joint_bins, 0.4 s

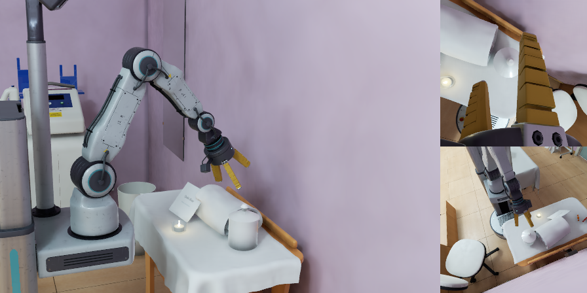R joints -9 20 120 6 -36, 532 80 1017, 54 9 -83, 61 -72 32, 91. Torso joints 499. Camera -176 -1486 1584, 37 89 -26, 93 -38 3

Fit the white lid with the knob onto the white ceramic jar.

done
